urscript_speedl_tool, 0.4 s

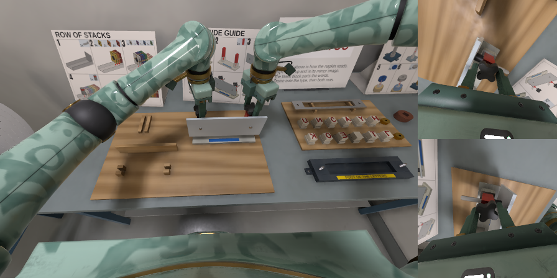R 148 381 391, 1 100 -1, 45 -1 -89, 41. L -30 377 383, -1 100 0, -30 0 96, 41. Base. Camera 1385, 0 82 57, 100 0 0

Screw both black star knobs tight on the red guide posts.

speedl(in_tool([0.000, 0.000, -0.022, 0.00, -0.01, -0.01]), a=5) # right
rq_move(125) # right
speedl(in_tool([0.000, 0.000, -0.023, 0.00, 0.01, 0.01]), a=5) # left
rq_move(125) # left
set_base([0.000, 0.000, 0.000])
